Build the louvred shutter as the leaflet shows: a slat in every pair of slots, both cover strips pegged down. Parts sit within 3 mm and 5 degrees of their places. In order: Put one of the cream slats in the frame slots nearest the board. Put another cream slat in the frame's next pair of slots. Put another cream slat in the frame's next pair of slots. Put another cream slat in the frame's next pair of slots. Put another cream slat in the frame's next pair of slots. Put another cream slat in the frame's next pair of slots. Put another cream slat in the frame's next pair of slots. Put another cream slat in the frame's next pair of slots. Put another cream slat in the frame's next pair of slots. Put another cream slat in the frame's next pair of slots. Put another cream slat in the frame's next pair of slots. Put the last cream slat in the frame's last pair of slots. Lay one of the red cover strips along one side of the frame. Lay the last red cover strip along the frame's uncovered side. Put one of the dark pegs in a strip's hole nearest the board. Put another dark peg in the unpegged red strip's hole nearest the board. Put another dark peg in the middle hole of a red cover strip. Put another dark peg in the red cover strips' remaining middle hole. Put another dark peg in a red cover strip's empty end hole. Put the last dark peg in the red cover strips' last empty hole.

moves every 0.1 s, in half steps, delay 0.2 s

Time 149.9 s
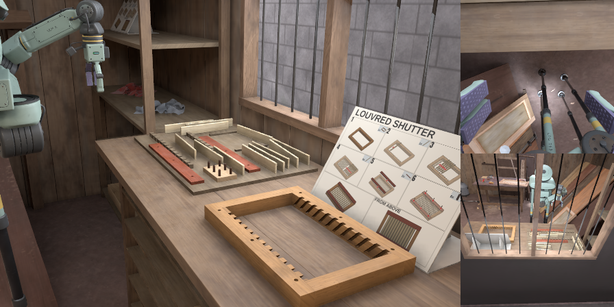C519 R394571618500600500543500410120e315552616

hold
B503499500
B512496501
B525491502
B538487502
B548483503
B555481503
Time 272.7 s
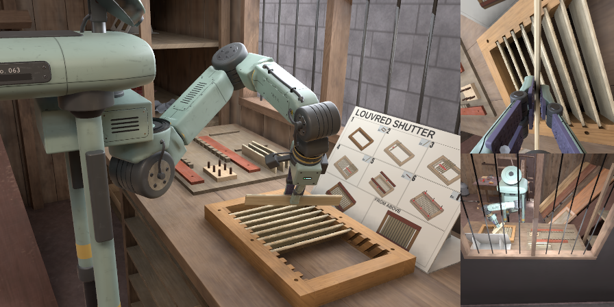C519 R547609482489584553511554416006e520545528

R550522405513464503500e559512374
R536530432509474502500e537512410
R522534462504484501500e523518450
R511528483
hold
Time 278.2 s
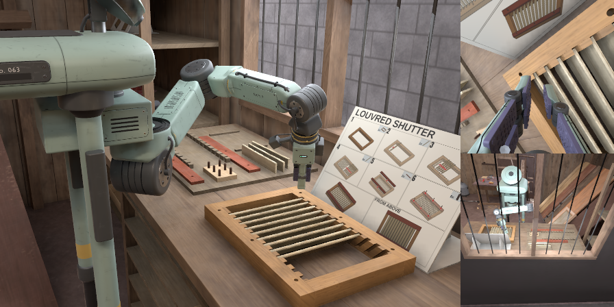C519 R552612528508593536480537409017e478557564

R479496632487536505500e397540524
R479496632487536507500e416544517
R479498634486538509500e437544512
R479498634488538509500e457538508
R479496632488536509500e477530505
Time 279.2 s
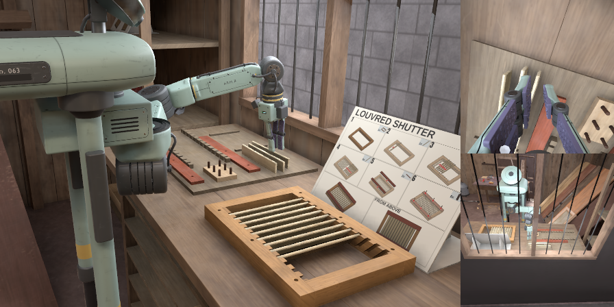C519 R541610597507600505423508436017e453574572

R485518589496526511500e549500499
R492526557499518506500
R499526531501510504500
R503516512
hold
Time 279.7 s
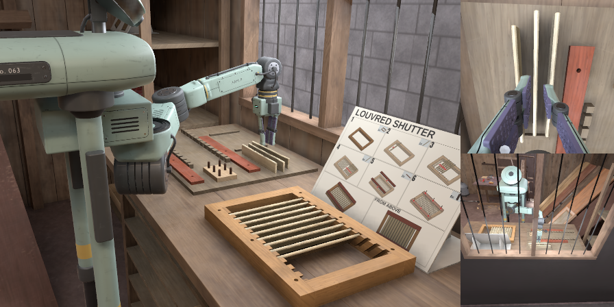C519 R537615618501600499412500452017e462575572

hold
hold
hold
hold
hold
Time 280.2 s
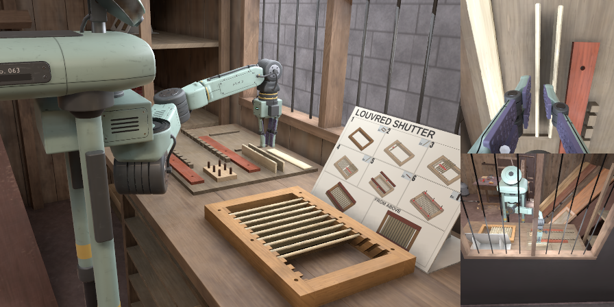C519 R537615618500600500412500453017e463575572

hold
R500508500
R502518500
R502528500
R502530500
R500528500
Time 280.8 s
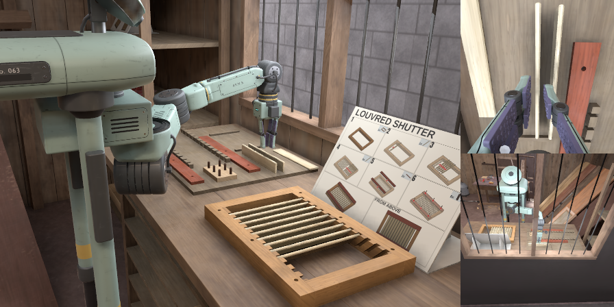C519 R538618618500600500412500453017e462577572

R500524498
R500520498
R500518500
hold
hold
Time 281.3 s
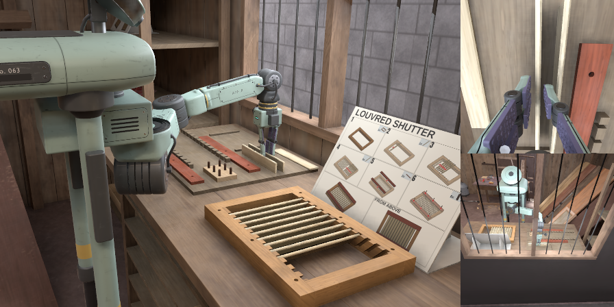C519 R538624618500600500412500453017e461581573

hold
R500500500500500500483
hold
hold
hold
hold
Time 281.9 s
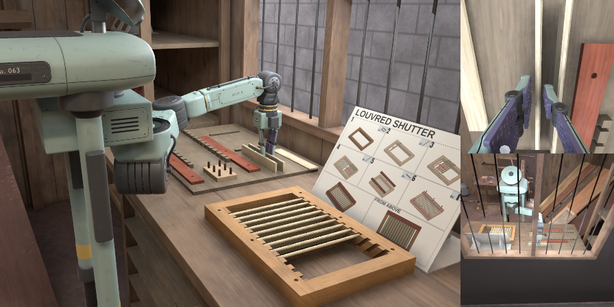C519 R538625618500600500412500453011e461581573

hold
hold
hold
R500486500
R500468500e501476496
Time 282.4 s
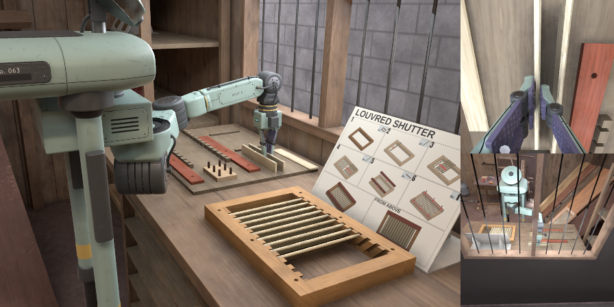C519 R538625618500600500412500453006e461581573

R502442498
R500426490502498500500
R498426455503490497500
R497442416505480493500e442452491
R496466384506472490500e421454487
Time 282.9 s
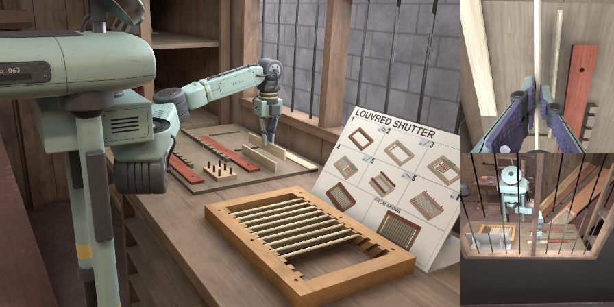C519 R538611615501600501413502450006e460574572

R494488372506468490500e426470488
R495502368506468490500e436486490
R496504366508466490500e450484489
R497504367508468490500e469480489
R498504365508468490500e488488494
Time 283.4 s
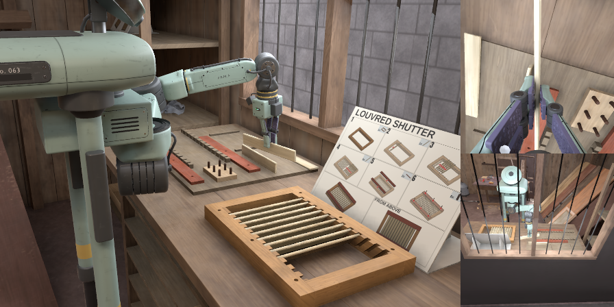C519 R537607583509599512431514429006e443566569

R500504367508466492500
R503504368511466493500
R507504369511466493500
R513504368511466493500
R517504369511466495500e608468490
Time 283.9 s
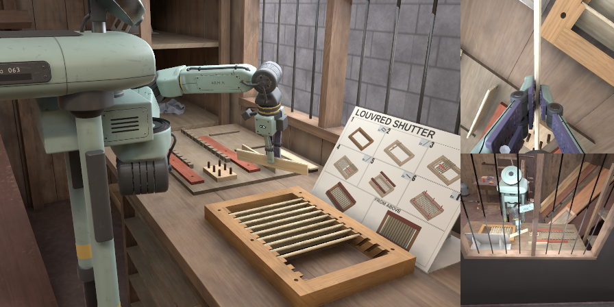C519 R537608548511596525456527415006e447558567

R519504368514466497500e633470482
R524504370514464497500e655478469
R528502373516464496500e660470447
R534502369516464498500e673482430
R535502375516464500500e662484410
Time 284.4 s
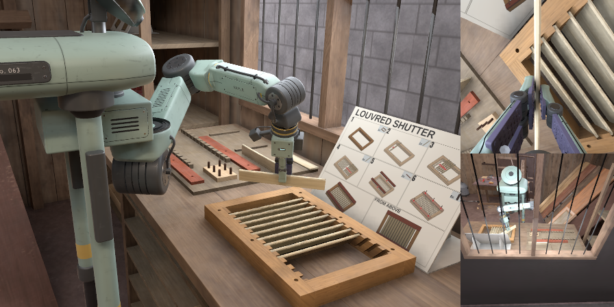C519 R542609515504592540485540410006e482549559

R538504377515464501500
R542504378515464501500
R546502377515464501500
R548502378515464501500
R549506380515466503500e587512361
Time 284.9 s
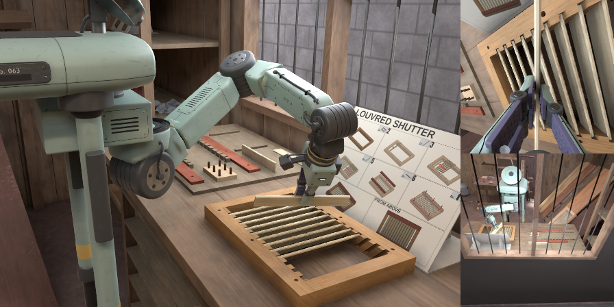C519 R553609482487584552514553417006e519546530

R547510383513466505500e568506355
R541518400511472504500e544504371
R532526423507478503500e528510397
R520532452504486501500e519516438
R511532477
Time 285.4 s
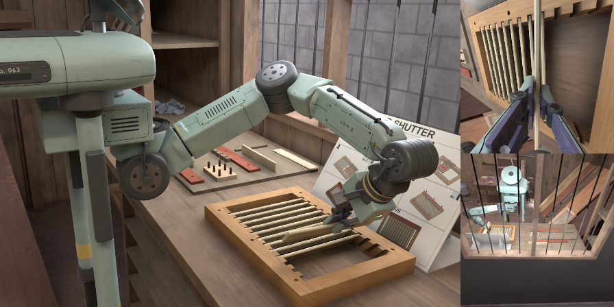C519 R564613455468577556533564431006e535548495

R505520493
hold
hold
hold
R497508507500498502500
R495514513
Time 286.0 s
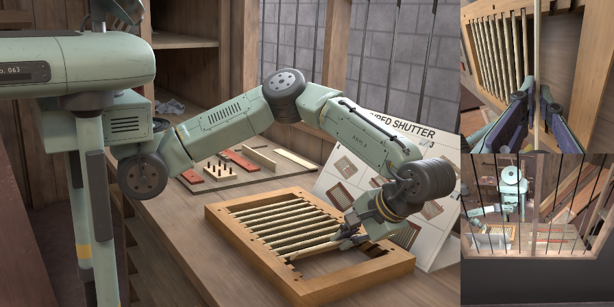C519 R565617452467576555535564432006e537551492

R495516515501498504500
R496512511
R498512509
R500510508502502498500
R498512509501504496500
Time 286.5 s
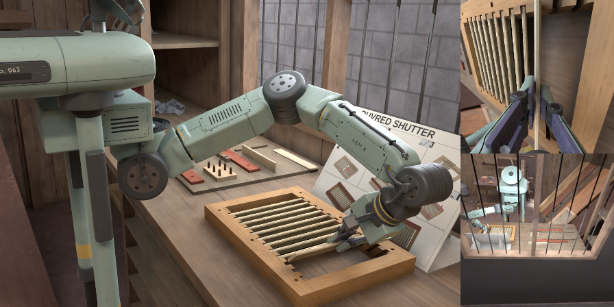C519 R564620454465576555534565433006e538552494

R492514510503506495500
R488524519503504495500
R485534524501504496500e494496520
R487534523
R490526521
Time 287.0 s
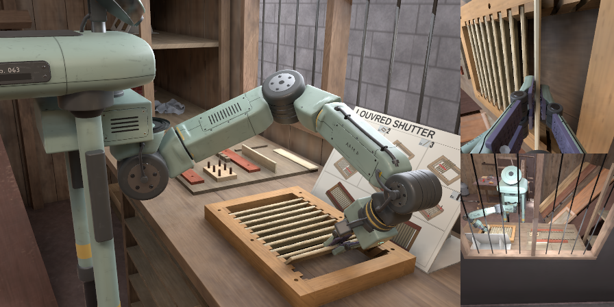C519 R562625458469576558535565433006e537552497

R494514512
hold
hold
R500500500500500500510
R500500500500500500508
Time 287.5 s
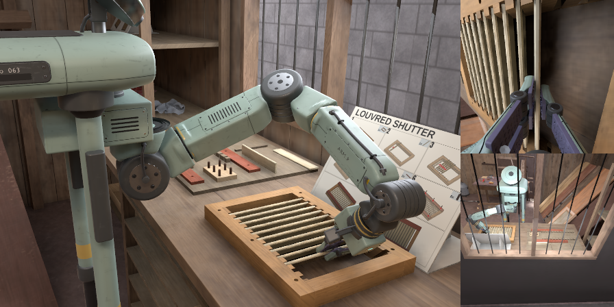C519 R560629461471576558535565432006e537552500

hold
hold
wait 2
R504490491
R510478481
R517458467
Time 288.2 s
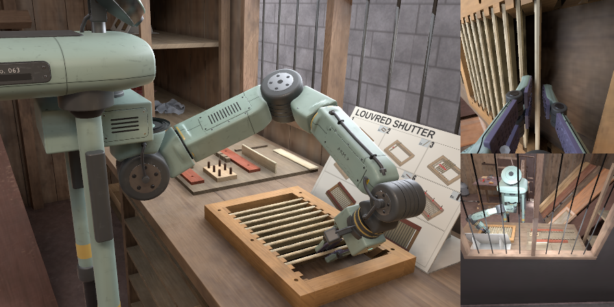C519 R561629461471576558535565432014e537552499

R519442467500502500500
R515434501495514497500e478462503
R502440547491526496509e459446552
R488460593487532495500e446456605
R480484617485532495500e444490642
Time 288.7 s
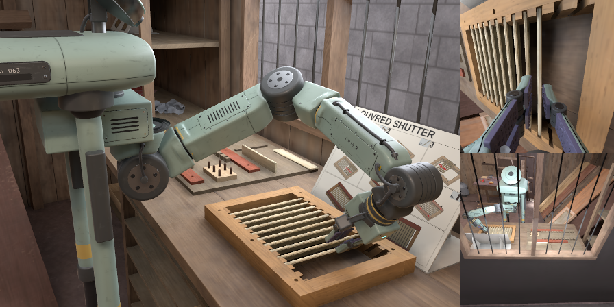C519 R564616458475578558531563429014e533545500

R477496626485532497500e437514654
R475498627485534499500e430536653
R472498627485534499500e412538647
R473498625485532499500
R474498627486534501500
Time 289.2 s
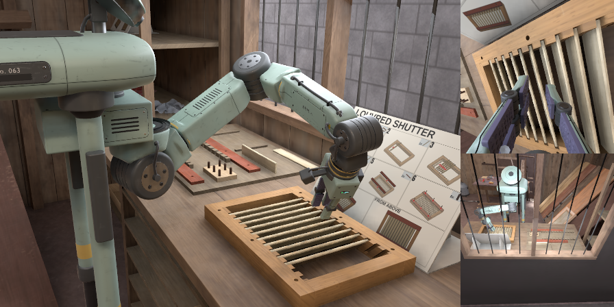C519 R559612488495586551509551415023e514549538

R472496629486534503500
R474498627486534503500e362538587
R474498627486532503500e355528566
R473496623487532505500e362534552
R473496623487534505500e376548541
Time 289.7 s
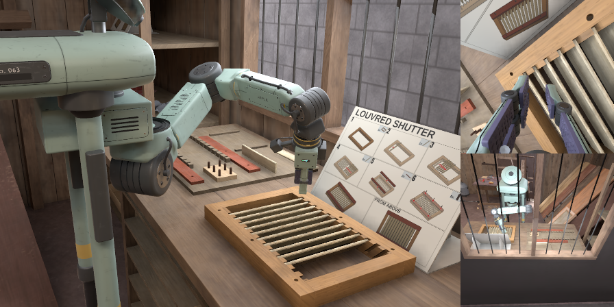C519 R552612522508592538481539410023e479558564

R472498629487536505500e388556530
R472498627487534507500e404552520
R472496627488534509500e423546511
R472496627488534509500e438538506
R471498626490534509500e460532503
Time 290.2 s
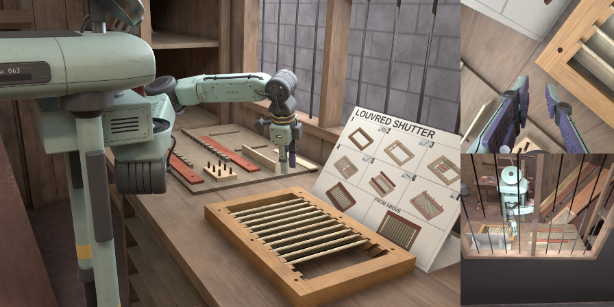C519 R544611554513597522453526416023e452570571

R473498623490534510500e474524502
R473498625490536510500e487502499
R473498625490534510500e501478496
R473498625492534512500e518478498
R476500618494532512500e535492502
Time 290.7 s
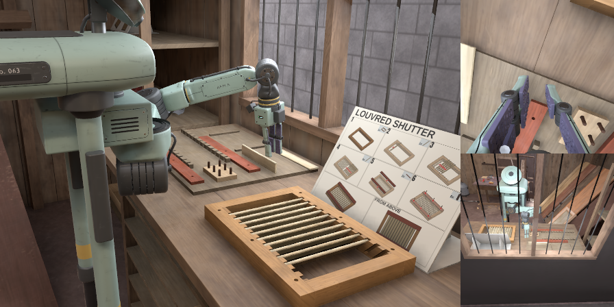C519 R537610587509599507427512432023e446574571

R476510604496528511500e538502504
R482520584498524509500e538502504
R490524554499516506500e528508504
R496524530501508504500e515510503
R502516508502504502500
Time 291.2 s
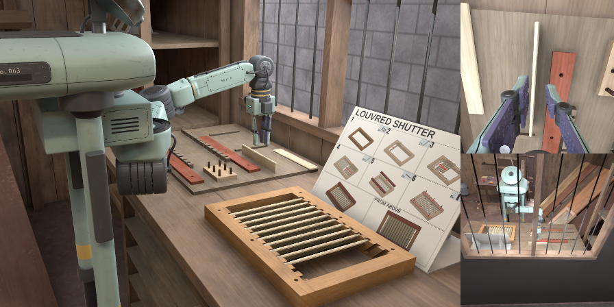C519 R531613614501600499412501452023e454574572

R502506502
hold
hold
hold
R500510500
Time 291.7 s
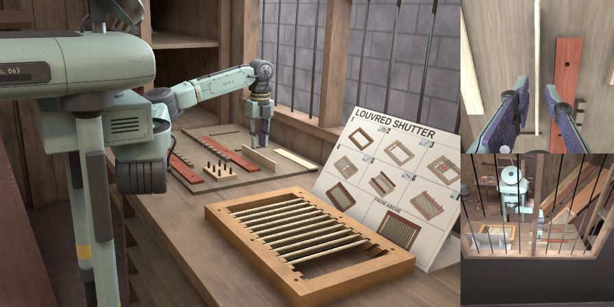C519 R530616616500600500411500454023e454575572

R500520500
R500534500
R500540500
R500538500
R500528500
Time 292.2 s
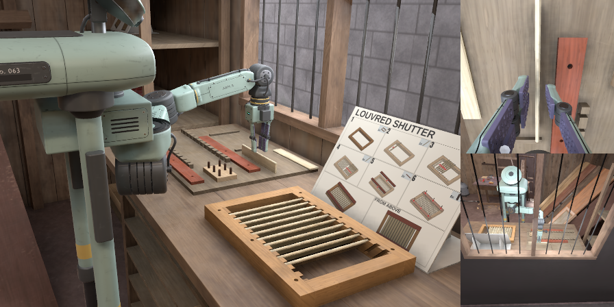C519 R530622616500600500411500454023e453579573

R500514500
R500504500
hold
R500500500500500500477
hold
hold
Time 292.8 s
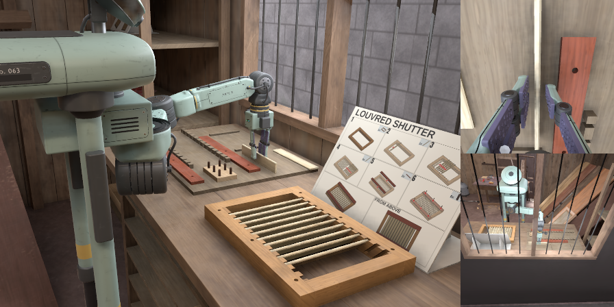C519 R530625616500600500411500454023e453581573

hold
hold
hold
hold
hold
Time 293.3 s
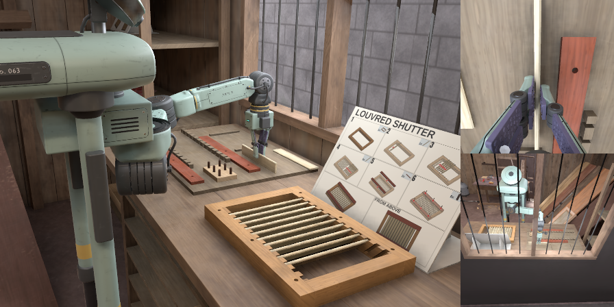C519 R530625616500600500411500454006e453581573

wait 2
R502484500e502484498
R502466500
R500440498
R499424488500498500500
R505424452503488495500e482462492
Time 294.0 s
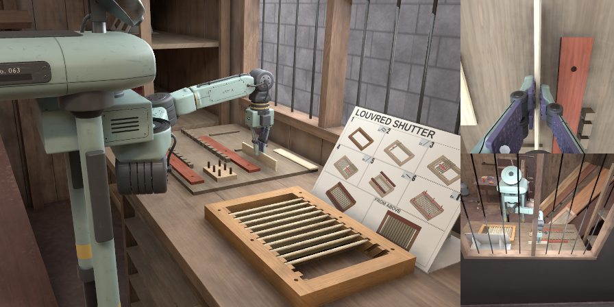C519 R531621616500600500411500454006e454577572

R510444409505476493500e459470491
R511470378508470490500e445484492
R511490370508468488500e449494493
R512502364508466488500e461492492
R513504366506466490500e473486492
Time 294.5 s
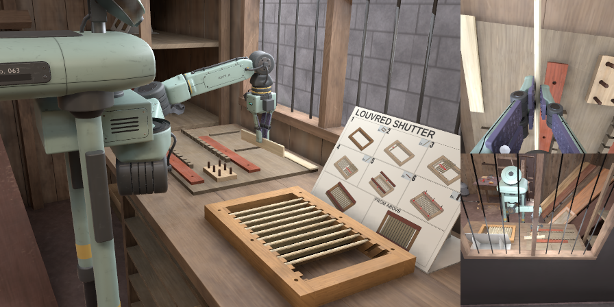C519 R532607597506600506420508440006e444570570

R513504366508466490500e492476492
R514504362508466492500e505468493
R516504363510466491500e527458492
R519504366510466491500e549454491
R521504368511466493500e571448488
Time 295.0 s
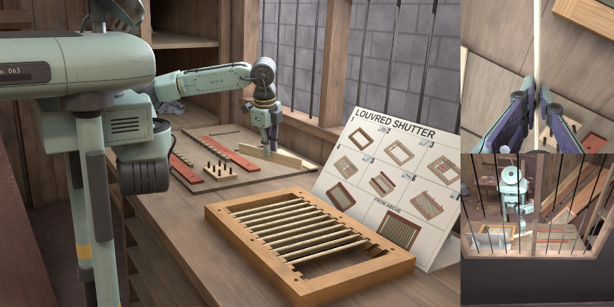C519 R536607562511598518443521421006e443563568

R523504366511464495500e603462491
R525504367513464495500e624464484
R529504368513466495500e645468471
R531504368514466497500e657468452
R533504367514464497500e663468430
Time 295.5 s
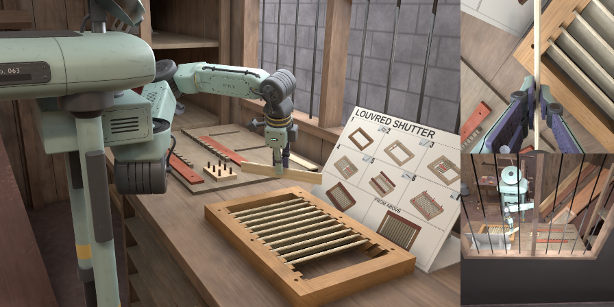C519 R541608528508594534471534411006e470552563

R536504371514464499500e663484416
R537502373514464499500e654488399
R539502372515466501500e637484381
R543502371516466500500
R543502373515466501500
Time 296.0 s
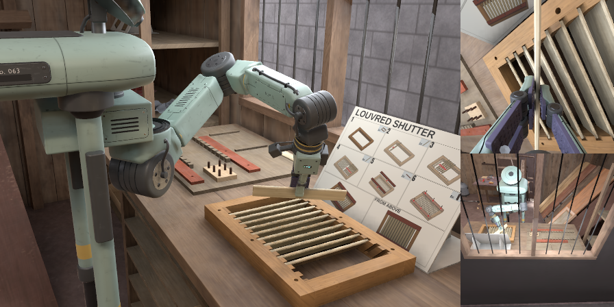C519 R551609494496588547501547412006e511546539

R545504373515464501500
R545506373513466503500e575512354
R544510377513468505500e551500347
R538516395511472504500e532500361
R530526415509476502500e521510384
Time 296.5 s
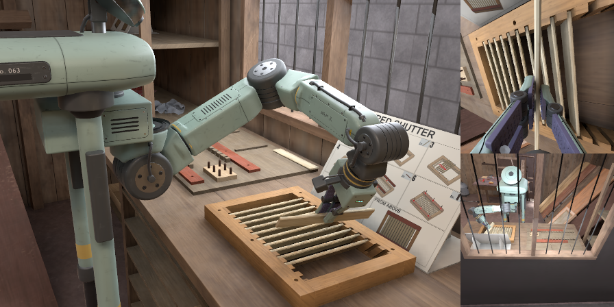C519 R562610461476580555525560424006e534548501

R519532450504486501500e514516433
R510532473500494500500
R505522493
hold
R500502500500500500500
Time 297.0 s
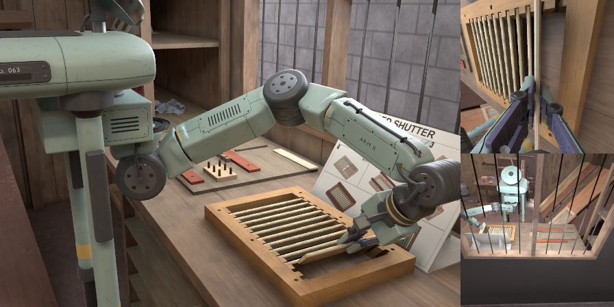C519 R567617445466576555535565432006e538551484

hold
R498500500
R497506507500500502500
R494512512
R495514513500498502500
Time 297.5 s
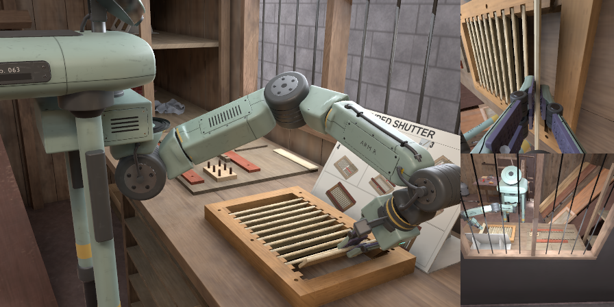C519 R567617445467576555535565432006e538552484

R496512511500498502500
R498512509
R500510508
R498510509501504496500
R492514512503506493500
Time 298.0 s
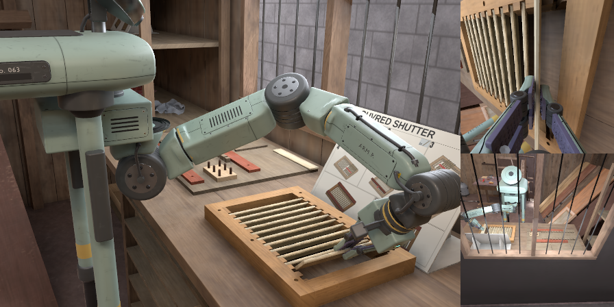C519 R566621448465576555535565433006e538553487

R488526519503506493500
R485534524e496496519
R487532523
R490526519500500500500
R494516512
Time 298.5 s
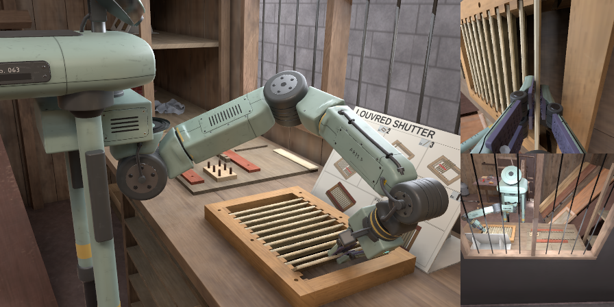C519 R564627452470576558535565432006e538552491

hold
hold
R500500500500500500510
R500500500500500500508
hold
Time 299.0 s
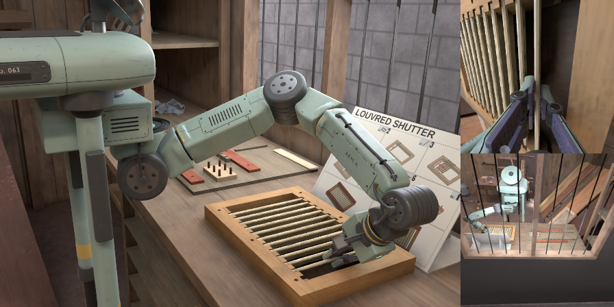C519 R563629455470576558535565433006e538552492

hold
hold
hold
R503492493
R507480484
R514464472
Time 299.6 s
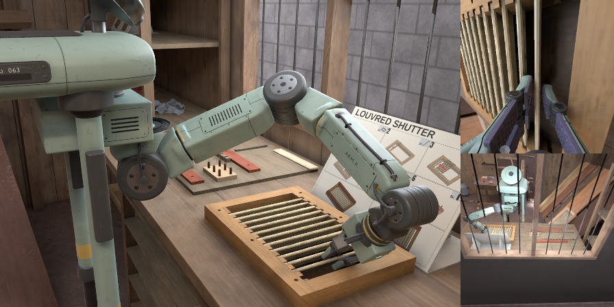C519 R563629454470576558535565433014e538552492

R518452463
R521446458e497492460
R521446458e496490454
R517458467e493486459
R510474481e491484469
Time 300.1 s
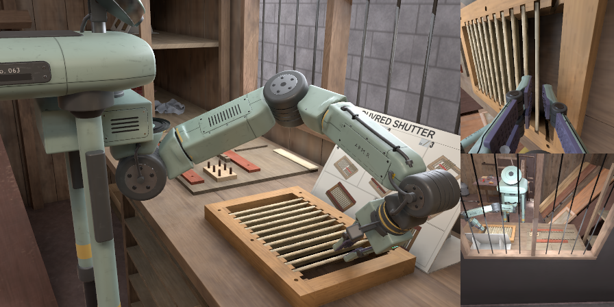C519 R568617445470576558535565432014e537550483

R506486490e492488481
hold
hold
hold
B501503500
B503511501
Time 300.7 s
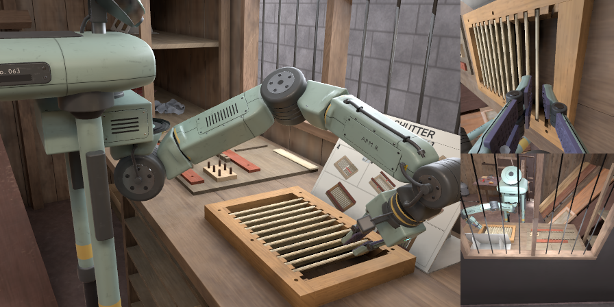C519 R569613442470576558535565433014e536548479

B505520502
B506527502
B506527502
B505521501
B503511501
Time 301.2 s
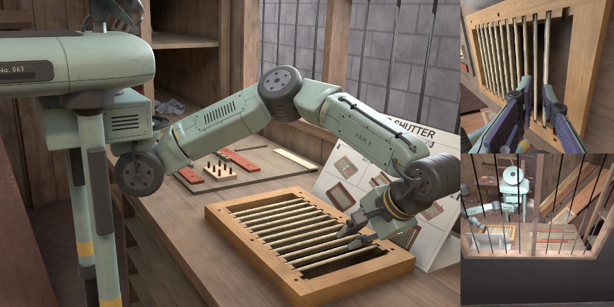C519 R567613452470576558535565433014e533548489

hold
hold
hold
hold
hold
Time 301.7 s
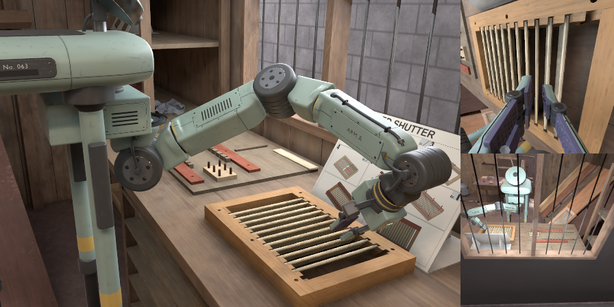C519 R566613456470576558535565433014e533548492

hold
R499500515498504498538
R499500531498508498500
R501498557495514497500
R501498576491520498500e483482588
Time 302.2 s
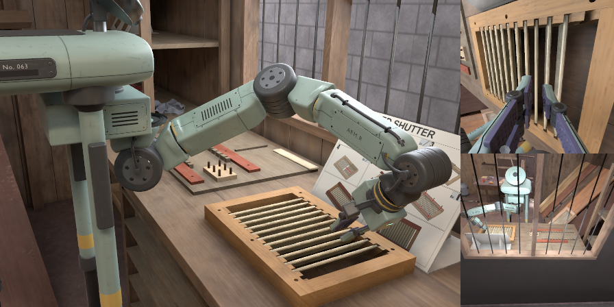C519 R566613458471577558534564432019e532547495

R500496600489526496500e477488622
R500496617487530497500e466494637
R498496628485532497500e456508649
R499496630485534497500e449530655
R499498631485534497500e438536650
